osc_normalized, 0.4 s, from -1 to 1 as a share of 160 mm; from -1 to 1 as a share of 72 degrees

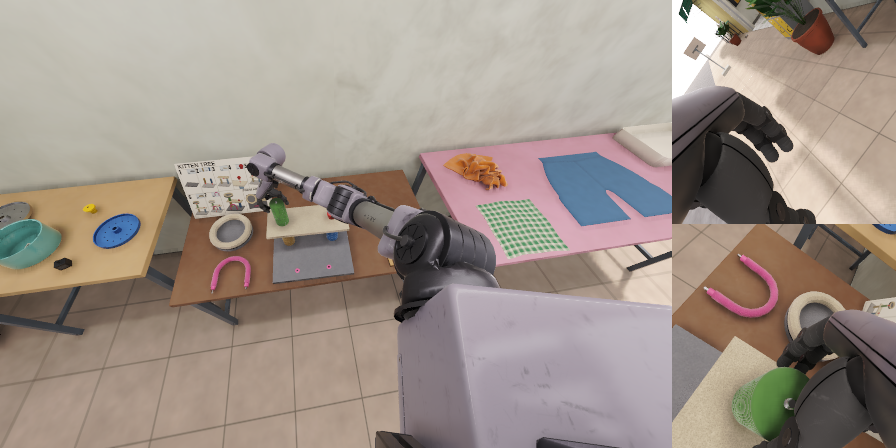R 467 -611 991, -36 -1 -93, 91 22 -35, 70, tips 15 4 125, 24 90 125, 5 89 126, -11 40 66, -27 38 59. L 469 390 978, 15 19 -97, -99 4 -15, 54, tips 16 -12 124, 24 -81 126, 5 -81 125, -11 -40 66, -27 -37 59. Base. Head -84 56. Camera 168 -71 1701, 6 -56 -83, -99 -11 0

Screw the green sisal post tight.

[-0.009, 0.007, -0.003, 0.001, -0.003, 0.699, -0.48, 0.000, 0.000, 0.000, 0.000, 0.000, 0.000, 0.000, 0.000, 0.000, 0.000, 0.000, 0.000, 0.000, 0.000, 0.000, 0.000, 0.000, 0.000, 0.000, 0.000, 0.000, -0.13, 0.000, 0.000, 0.000, 0.000, 0.000, 0.000, 0.000, 0.000, 0.000, 0.000, 0.000, 0.000, 0.000, 0.000, 0.000, 0.000, 0.000, 0.000, 0.000, 0.000]
